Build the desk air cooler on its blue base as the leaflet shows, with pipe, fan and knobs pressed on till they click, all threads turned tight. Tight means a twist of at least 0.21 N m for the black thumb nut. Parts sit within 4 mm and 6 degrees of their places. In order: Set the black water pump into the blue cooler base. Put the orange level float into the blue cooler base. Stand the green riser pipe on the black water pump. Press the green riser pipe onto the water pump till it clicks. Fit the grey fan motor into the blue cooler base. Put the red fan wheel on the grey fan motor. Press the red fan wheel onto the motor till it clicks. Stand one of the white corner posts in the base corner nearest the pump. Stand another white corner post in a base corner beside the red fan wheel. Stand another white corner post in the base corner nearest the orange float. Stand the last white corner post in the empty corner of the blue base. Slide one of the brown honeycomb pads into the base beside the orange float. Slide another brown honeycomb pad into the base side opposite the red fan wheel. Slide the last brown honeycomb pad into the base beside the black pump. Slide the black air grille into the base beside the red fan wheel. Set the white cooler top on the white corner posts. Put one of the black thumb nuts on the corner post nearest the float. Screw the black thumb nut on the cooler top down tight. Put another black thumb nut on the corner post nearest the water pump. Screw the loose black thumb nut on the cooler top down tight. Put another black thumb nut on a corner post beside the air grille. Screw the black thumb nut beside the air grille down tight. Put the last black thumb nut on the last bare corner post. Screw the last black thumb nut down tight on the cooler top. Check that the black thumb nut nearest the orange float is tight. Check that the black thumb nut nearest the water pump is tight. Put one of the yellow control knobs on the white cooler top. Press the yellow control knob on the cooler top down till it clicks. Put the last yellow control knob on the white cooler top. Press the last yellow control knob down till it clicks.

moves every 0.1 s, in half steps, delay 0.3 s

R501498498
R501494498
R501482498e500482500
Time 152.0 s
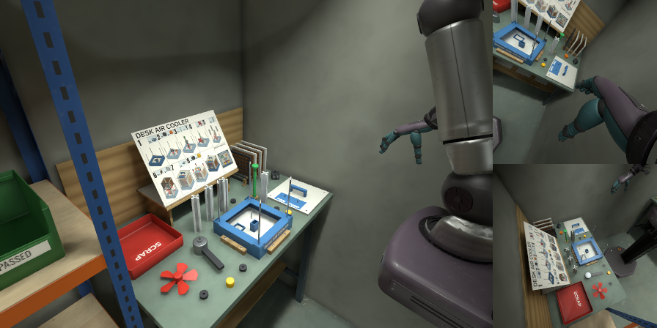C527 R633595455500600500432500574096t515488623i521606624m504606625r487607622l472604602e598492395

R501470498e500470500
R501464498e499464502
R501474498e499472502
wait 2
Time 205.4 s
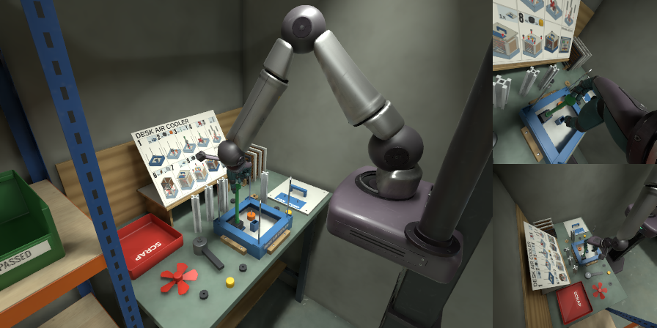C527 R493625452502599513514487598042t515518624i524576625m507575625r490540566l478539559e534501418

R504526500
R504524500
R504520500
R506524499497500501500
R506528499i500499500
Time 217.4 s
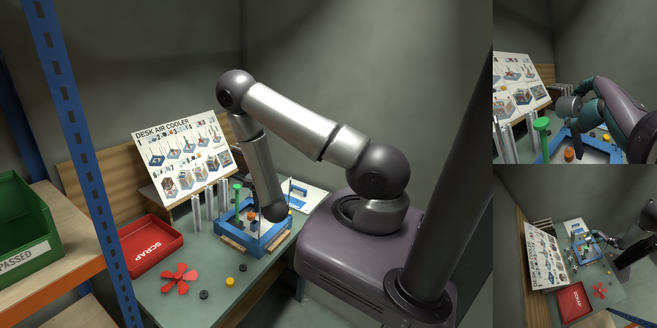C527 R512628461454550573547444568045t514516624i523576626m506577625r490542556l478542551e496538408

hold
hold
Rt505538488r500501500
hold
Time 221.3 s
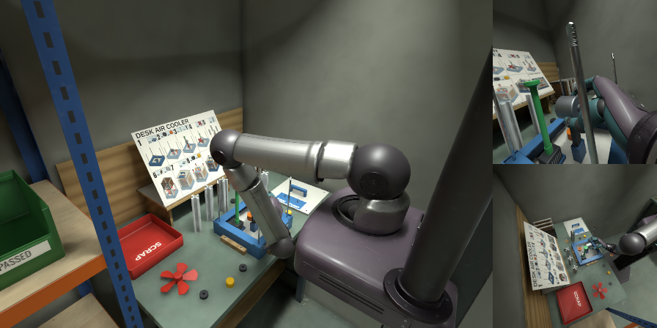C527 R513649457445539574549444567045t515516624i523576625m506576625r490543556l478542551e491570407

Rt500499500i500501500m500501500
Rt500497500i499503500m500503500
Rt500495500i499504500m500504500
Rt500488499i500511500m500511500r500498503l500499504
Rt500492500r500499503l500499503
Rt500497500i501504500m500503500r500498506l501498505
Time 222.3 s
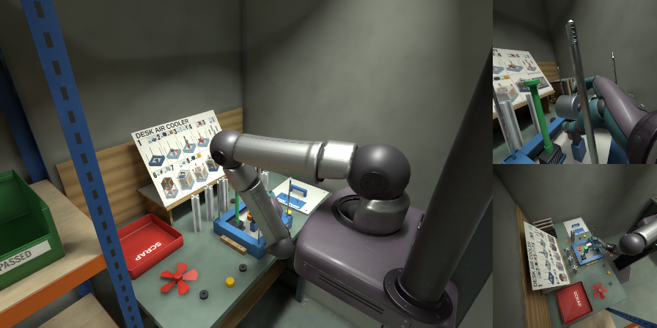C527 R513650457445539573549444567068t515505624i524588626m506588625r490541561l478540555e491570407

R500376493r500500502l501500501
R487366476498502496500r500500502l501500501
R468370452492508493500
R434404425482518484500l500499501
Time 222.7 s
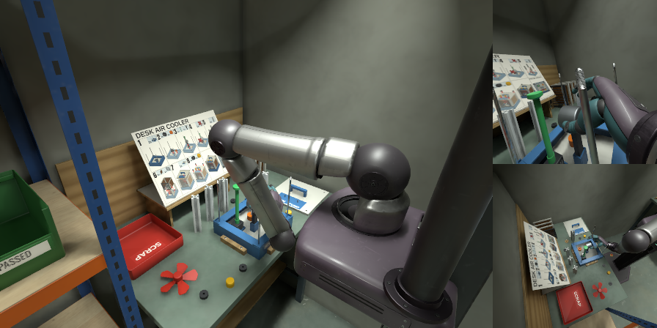C527 R513640457445539573549444567065t515507624i524587626m506587625r490541564l478540558e491563407

R404444404470526477500
R381484392458532470500
R368510387451536465500
R362530388444540466500
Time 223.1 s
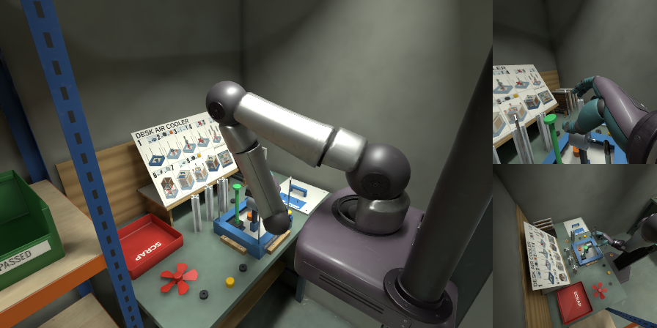C527 R507623451451545574550445567065t515507624i524587626m506587625r490541565l479539559e491539401

R361542390438542467500
R362552395433544468500
R366562400429544471500
R375574405427544474500
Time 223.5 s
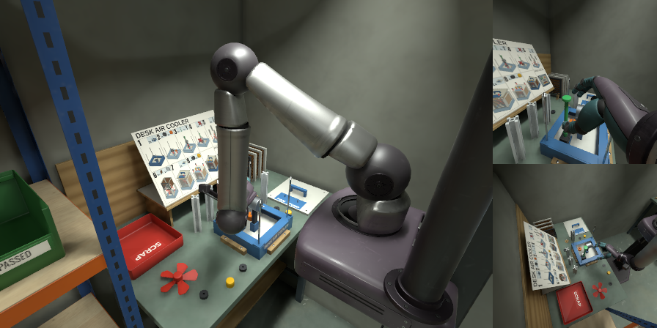C527 R488625434475569568555452569065t515507624i524587626m506587625r490541565l478539559e497519390

R381586411425546478500
R391598417423548481500
R399612424421550484500
R412622433422548490500
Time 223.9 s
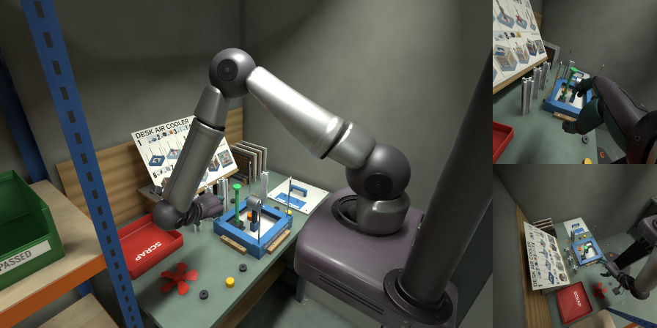C527 R469635418500591542565468569065t515507624i524587626m506587625r490541565l478539559e496521392

R428630442427544493500
R449622460443536498500
R471606475461524499500
R488574488477514500500
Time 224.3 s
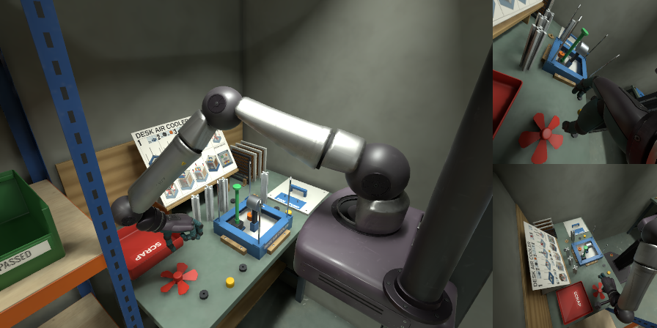C527 R453652404513599502580488559065t515507624i524587626m506587625r490541565l478539559e490541399

hold
hold
hold
hold
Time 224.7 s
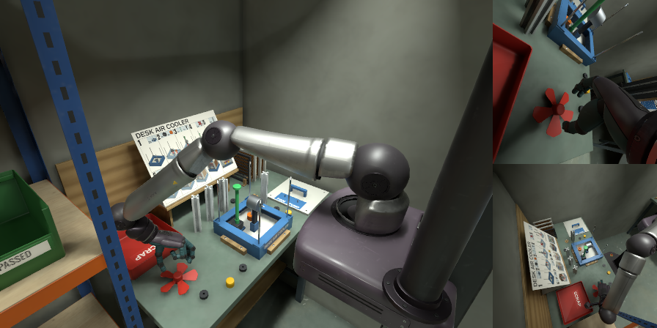C527 R447667399513597478587499549065t515507624i524587626m506587625r490541565l478539559e488562401

hold
Rt500506500i500495500m500494500
Rt500512500i500489500m500488500
Rt500505500i500498500m500498500
Rt501516498i500493499m500494498r500500499l501500499
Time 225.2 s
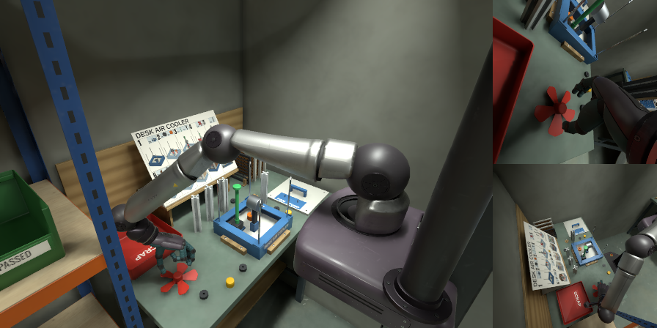C527 R447668399513596477587500549065t515507624i524587626m506587625r490541565l478539559e488564401

Rt500503500i500496500m500497500r500499501l501500500
Rt500499500i500498500m500499500
Rt500510498i500493499m500494499r500500499l500500499
Rt500499500i500499500m501500500r500501500l500500501
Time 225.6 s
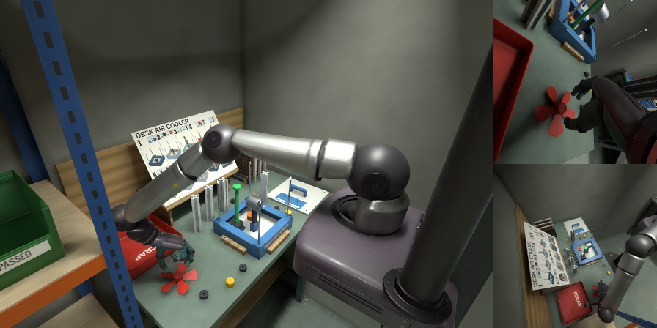C527 R447668399513596477587500549047t515517624i524580625m506579625r490541565l479539559e488564401

R503502499t500510498i500494499m500495499r500500499l500500499
R504520498502504501500t499494501i500502500m500501501r500500501l500500501
R502540497502506501500m500501501
R502550497i500503501
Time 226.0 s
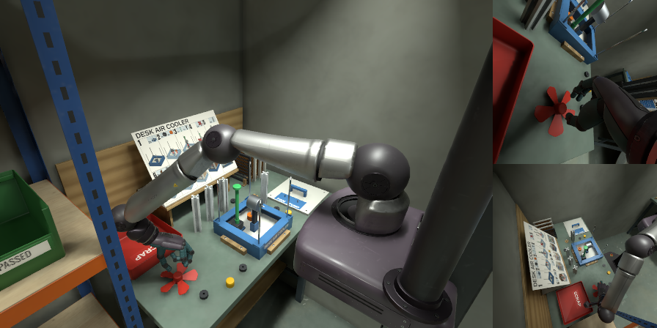C527 R447668399513597477587500549033t516525623i524573625m506574624r490540565l479539559e488564401

R501548498500504500500
R503534499
hold
hold
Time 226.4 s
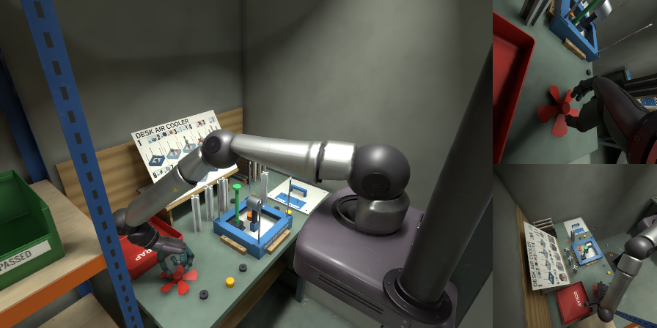C527 R447673398512597477588500547040t514520624i524574625m506575625r490540566l479539560e488568400

hold
hold
hold
Rt501505500i500494500m500495500
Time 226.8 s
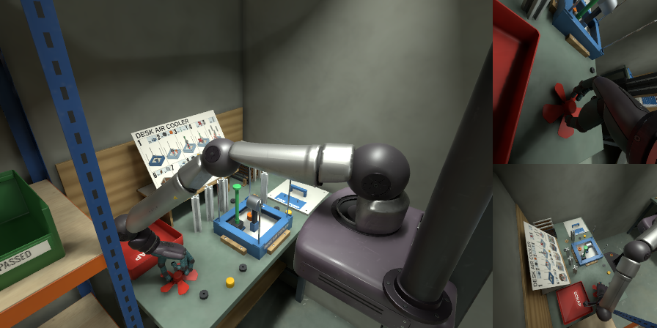C527 R447677398512597477589500546041t514519624i524575626m506575625r490540566l479539560e487573399

hold
Rt500505500i500494500m500495500
Rt500504500i500494500m500495500
Ri500494500m500495500
Rt500503500i500494500m500495500
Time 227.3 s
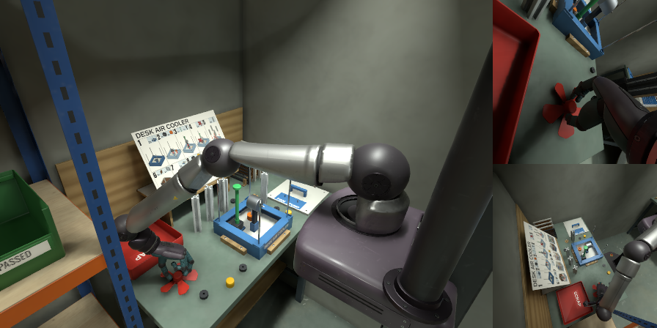C527 R447677398512597477589500546032t515523624i524569626m506571625r490540566l479539560e487573399

Rt500501500i500499500m500495500
Rt500499500m500495500
Rm500495500
Rt501508499i499494499m500498499r500500499l500500499
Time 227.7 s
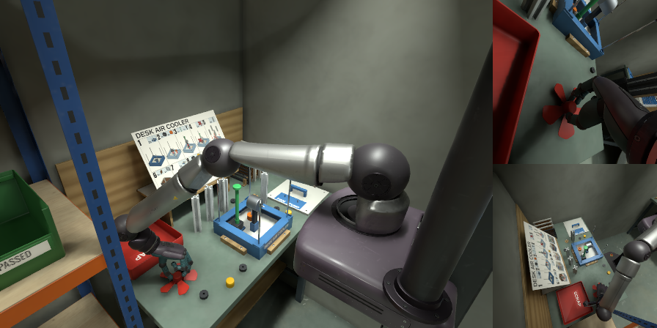C527 R447677398512597477589500546024t515526624i524564626m506565625r490540566l479539560e487573399

Rt501516497i499491498m500496498r500500497l501500497
Rt501512497i500494498m500498498
Rt501512497i499494498m500496498r500500497l501501497
Rt501513497i499493498m499495498r500500497l501500497e506510509
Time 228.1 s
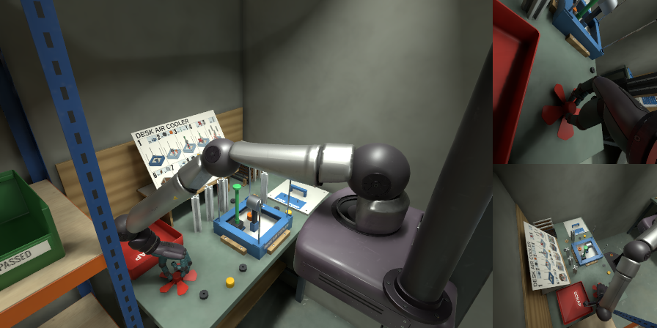C527 R447677398512597477589500546022t515525624i523563626m506562626r490540566l479539559e487573399

Rt501514496m499494497l500500498
R507488500r500500497l500500498e512506523
R512460500503498502500i498492497l500500498
R524430498510496503500r500500497l500501498
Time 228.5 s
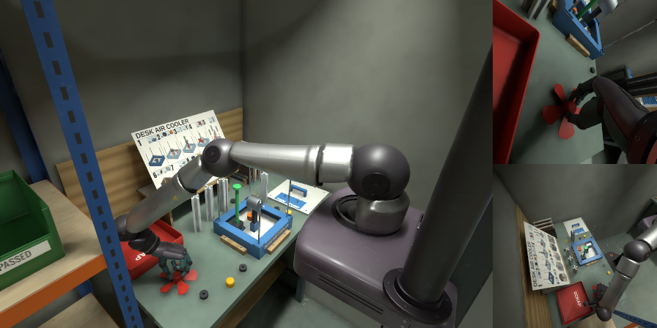C527 R447677398512597477589500546021t515527624i524563626m506563625r491540561l480539555e488573399

R549414500523490509500
R579414497535486512500t502515496i499491498m500494498r499501498l500501499
R608422495548480517500l500501499
R635430493556476523500t502516496m500493498
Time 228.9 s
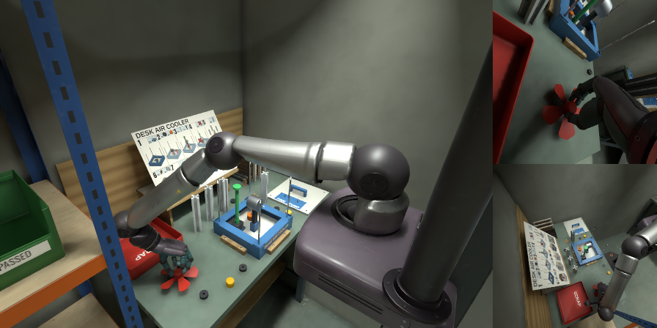C527 R449672398511597480588500547021t515527624i523562625m506562625r491540558l479540553e489570404

R656440490565472528500t502519495i498489497m500492497r500501499l500501499
R676450488571470534500t502519494i498489496
R689460489573468537500r500502499
R696470497575468543500
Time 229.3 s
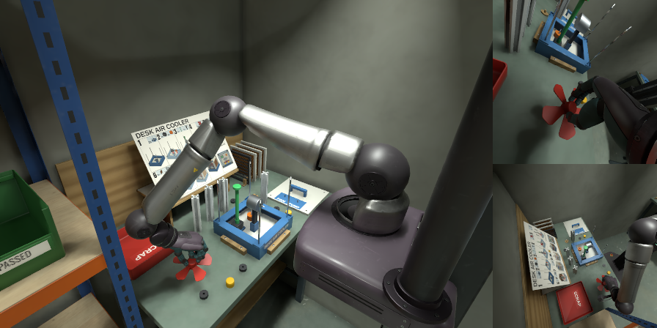C527 R463660399502600505583495555020t515527624i524562626m506562625r490541557l478541552e492548407

R698478513572468546500e447526372
R693484537570468547500e439586377
R684488560564470548500
R671490585557470549500e454684421
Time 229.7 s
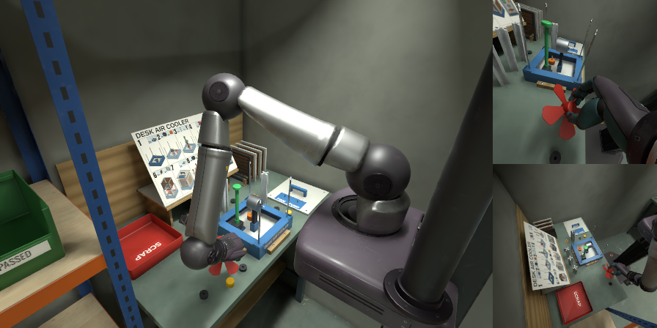C527 R490654399480589541575487565020t515528624i524562626m506562625r490543556l478542551e491534395

R657492604553472548500e474714454
R640494625546474547500
R617496639543476545500
R584498654538478542500
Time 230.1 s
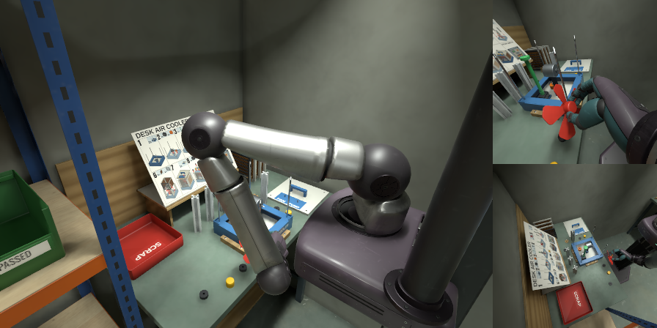C527 R516652409452563561567481572020t514528624i524562626m506562625r490543556l478542551e482550378

R545498656530482535500
R501500637520488524500
R472498604512494514500
R470498564
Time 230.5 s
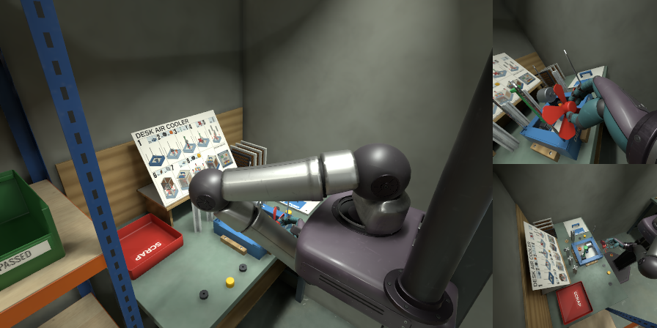C527 R532650430433536565562480576020t514528624i524562626m506562625r490543556l478542551e483582376

R480498532
hold
R500500504
hold
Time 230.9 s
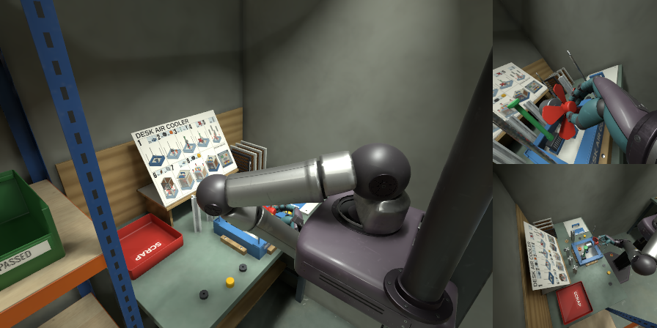C527 R529650445427526564560479577020t514528624i524562626m506562625r490543556l478542551e485589381

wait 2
R500500504499500506500
R498502508498498511500
R494502510498498511500
R490500513
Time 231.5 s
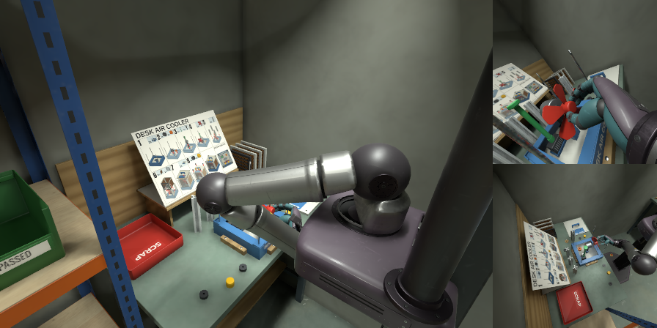C527 R528650446428525564561479577020t514528624i524562626m506562625r490543556l478542551e485588382

R487500513
R486498515
R488498512
hold
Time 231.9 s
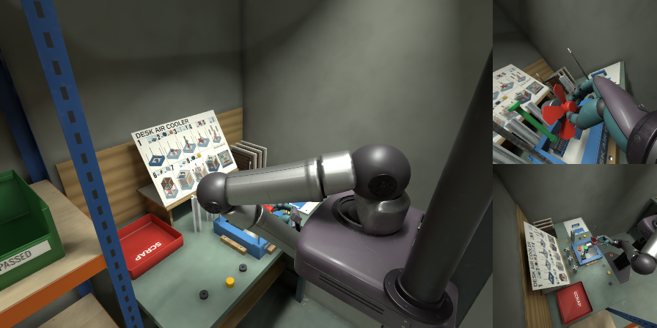C527 R527650447426523563561483577020t514528624i524562626m506562625r490543556l478542551e485588383

hold
hold
R496500507e500500496
R492500509e499496495
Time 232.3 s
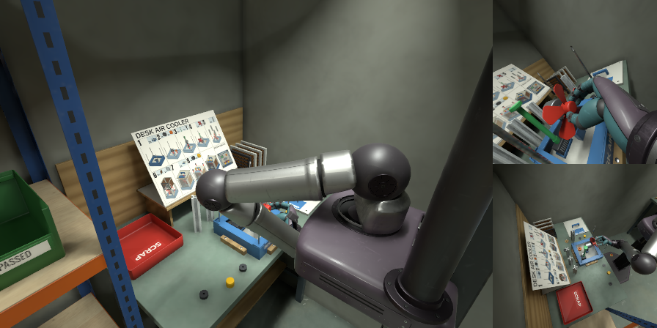C527 R525650449426522563561483577020t514527624i524562626m506562625r490543556l478542551e485586383

R492500509t504519495i498489496
hold
hold
hold
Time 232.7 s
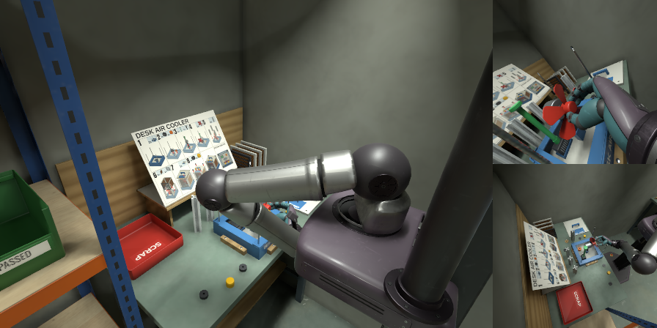C527 R525650449426522564561483577020t514527624i524562625m506562625r490543556l478542551e485586383

R500500500
R508500495
R509500494497500501500
R507500497493502500500
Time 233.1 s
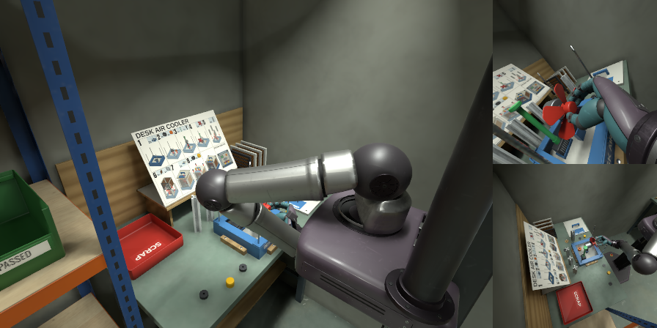C527 R525650450426522564561483577020t514526624i523561625m506562625r490543556l478542551e485586382

R502498501
R496498507
R491498511
R487498513
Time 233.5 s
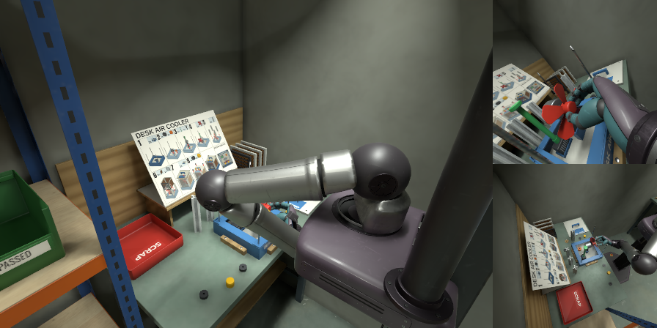C527 R525650449426523563561484577020t515527624i523562625m506562625r490543556l478542551e485586382

hold
R488500512
hold
hold
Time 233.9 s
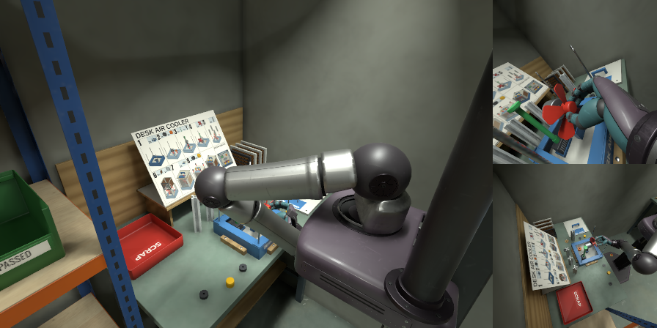C527 R525650450427525564562485577020t515527624i523562625m506562625r490543556l478542551e485584383

hold
R500500500
R508500495
R508500495500500496500
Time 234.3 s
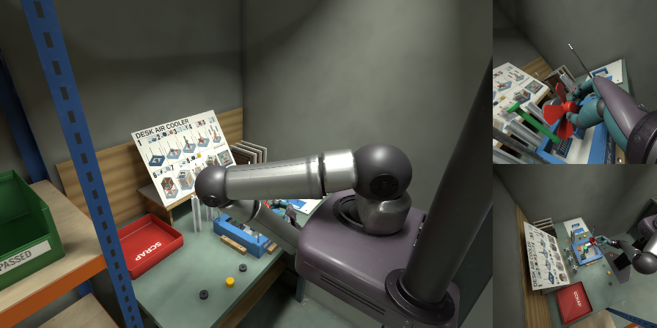C527 R524650450427524564562485577020t515527624i523562625m506562625r490543556l478542551e484583383

R504498498501498491500
R503498499500498488500
R502496501501498487500
R498498503
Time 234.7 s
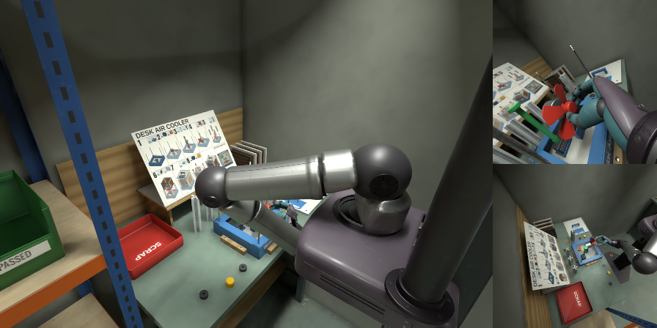C527 R525650449427525563562485577020t515527624i523562625m506562625r490543556l478542551e485584383

R494498506
R489500510
R487500511
R487500511
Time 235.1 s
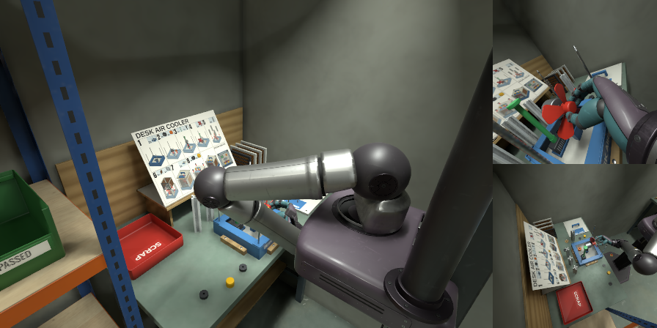C527 R525650449428529563560481578020t515527624i523562625m506562625r490543556l478542551e484584382

hold
hold
hold
R499502502
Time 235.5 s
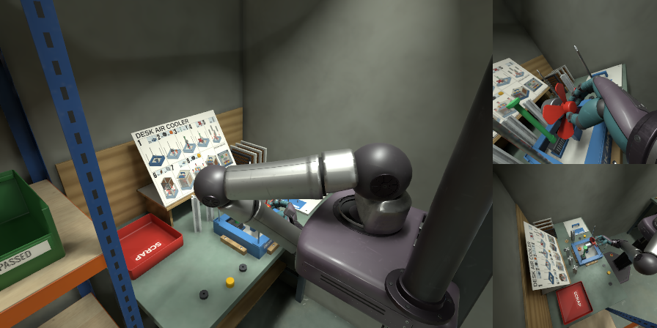C527 R524649450428530563560480577020t515527624i523562625m506562625r490543556l478542551e484583382

R506502494
R509502494498498499500
R504502498497500498500
R499502502t502520494
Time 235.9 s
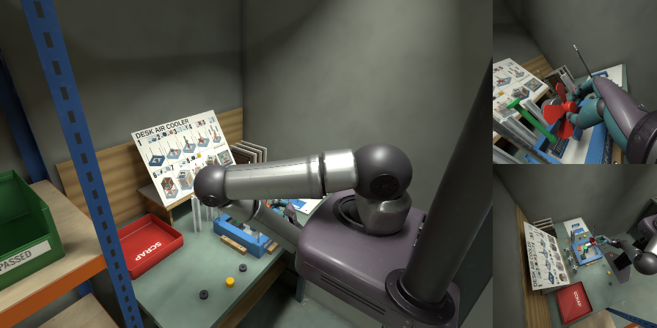C527 R524649450428530563560480577020t515527624i523562625m506562625r490543556l478542551e484583382

R494500506e497492493
R490500508
R487500511
R487500511
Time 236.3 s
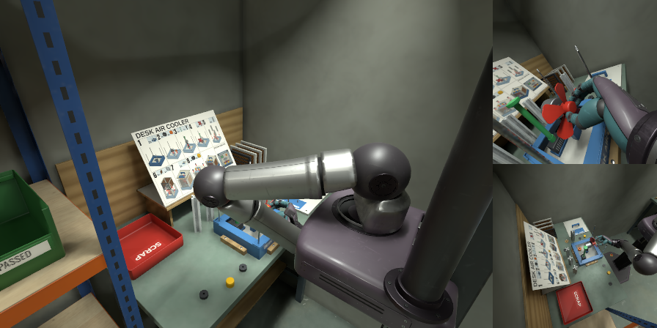C527 R525650449428531563560480578020t515527624i523562625m506562625r490543556l478542551e484583382

hold
R489500510499498502500
hold
hold
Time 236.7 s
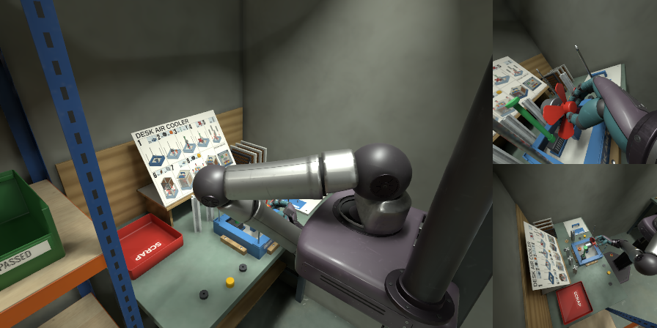C527 R524650450429532563560480578020t514527624i523562625m506562625r490543556l478542551e484582381

hold
R499502502
R505502496
R506502494498500499500
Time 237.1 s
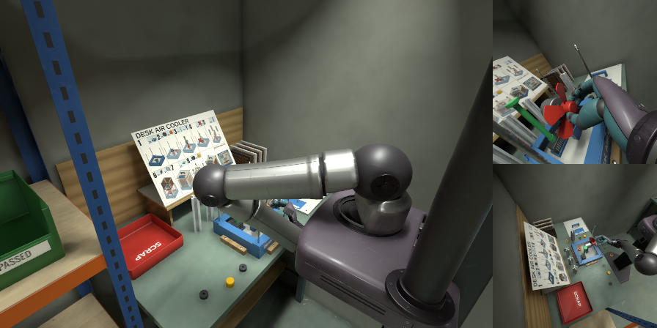C527 R524650450429532562560481578020t514527624i523562625m506562625r490543556l478542551e484582381

R504500498495500497500
R504500498492502498500
R503498499490502497500
R499498502
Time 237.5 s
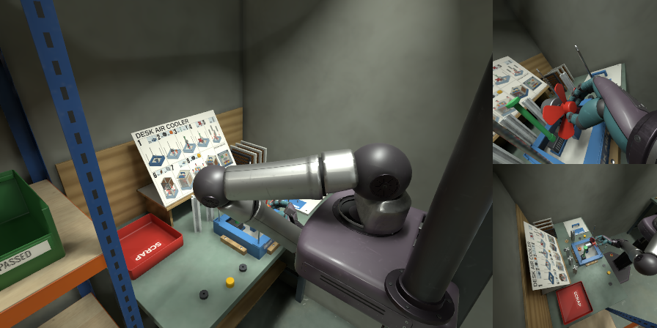C527 R525650449428532562559481578020t514527624i523562625m506562625r490543556l478542551e484583381

R496498507
R491500511
R487500513
hold
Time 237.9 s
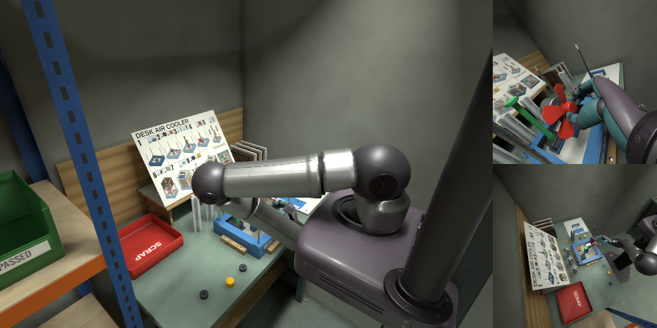C527 R525650449429535561560483578020t514527624i523562625m506562625r490543556l478542551e483580382

hold
R490500508
hold
hold
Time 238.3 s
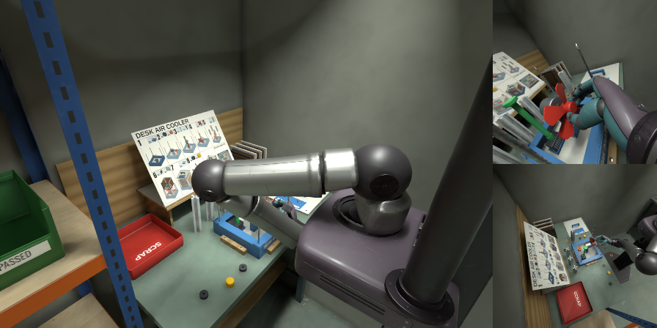C527 R524650450430536562560483578020t513527624i523561625m506562625r490543556l478542551e483579382

R499502502
R506502494
R509502494499500502500t505520494i499490497m500493497
R505500496500502504500
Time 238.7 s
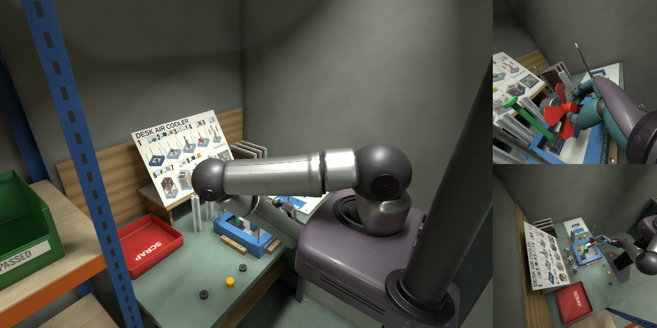C527 R524650450430536562560483578020t513527624i523561625m506562625r490543556l478542551e483578382

R500500500
R494498506
R491498511
R487498513
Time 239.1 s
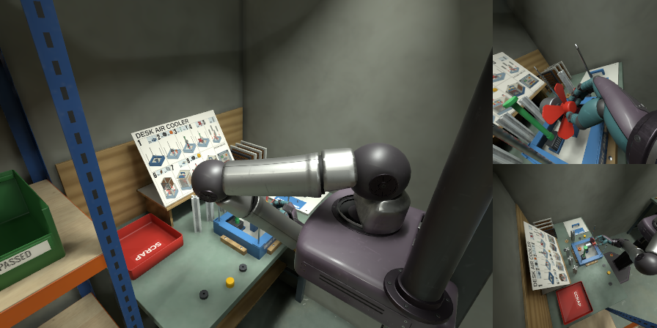C527 R525650449430536562560484578020t515527624i524562625m506562625r490543556l478542551e483579382

hold
hold
hold
hold
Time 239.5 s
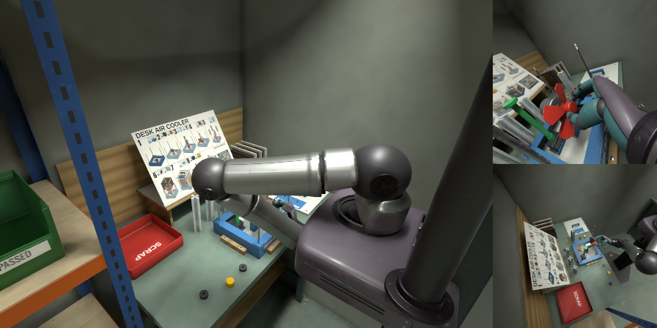C527 R524650450430535562561485578020t514527624i524562625m506562625r490543556l478542551e483578382

R496502502
R503502499
R507502497
R508502495
R507500497
hold
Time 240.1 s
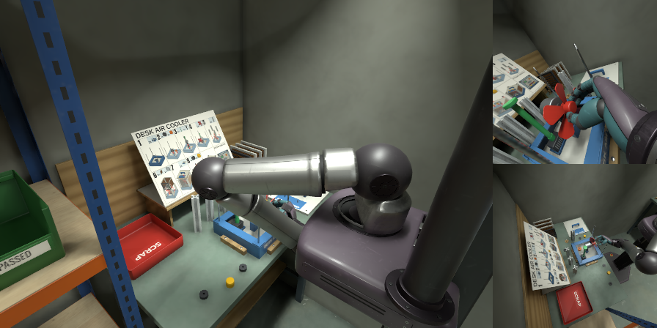C527 R524650450430535562561485578020t514527624i524562625m506562625r490543556l478542551e483578383

hold
hold
hold
hold
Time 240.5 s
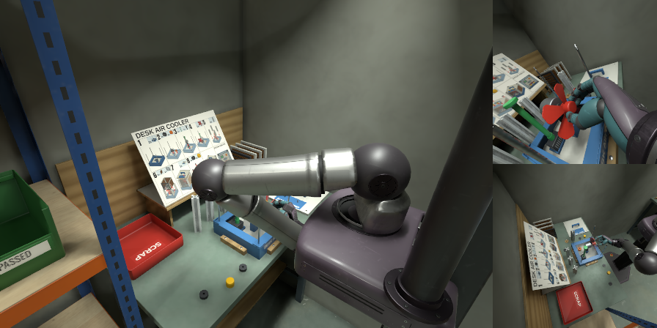C527 R525650449430535562561485578020t515527624i524562625m506562625r490543556l478542551e483579383

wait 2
R505500499502500504500
R505500499506498509500e505524496
R507502497509498512500
R505502499511496513500
R505502499508498510500i497488496
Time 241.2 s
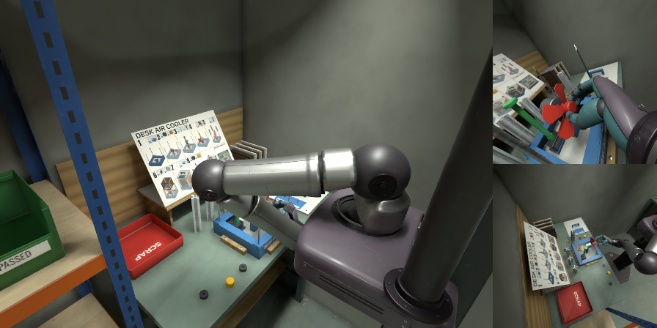C527 R525650449430535562561485578020t515527624i524562625m506562625r490543556l478542551e483579383

hold
R504500500502500504500
hold
hold
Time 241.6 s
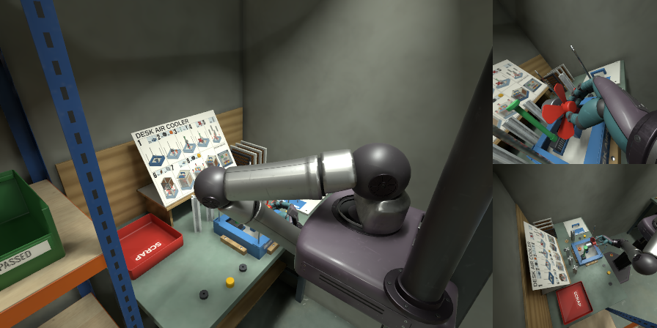C527 R526650449427527563561485578020t515527624i524562625m506562625r490543556l478542551e484584382

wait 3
R502498501
R499498502
hold
hold
Rt501520494i499488496
